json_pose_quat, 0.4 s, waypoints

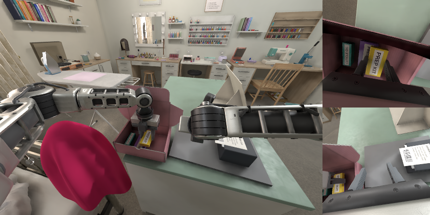R 448 -15 152, 67 3 -74, 4 -100 1, 60. L 441 183 55, 0 0 -100, 5 -100 0, 44. Base. Head 16 34. Camera 125 24 453, 80 23 -56, 27 -96 0
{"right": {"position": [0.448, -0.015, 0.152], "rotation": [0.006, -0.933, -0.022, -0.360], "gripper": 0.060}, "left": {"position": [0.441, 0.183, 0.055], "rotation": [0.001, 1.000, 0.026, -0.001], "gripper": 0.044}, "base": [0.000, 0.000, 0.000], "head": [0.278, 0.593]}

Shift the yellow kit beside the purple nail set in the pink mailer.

{"right": {"position": [0.448, -0.014, 0.151], "rotation": [0.005, -0.933, -0.022, -0.359]}, "left": {"position": [0.447, 0.144, 0.038], "rotation": [0.000, 1.000, 0.018, -0.001], "gripper": 0.034}, "head": [0.262, 0.592]}
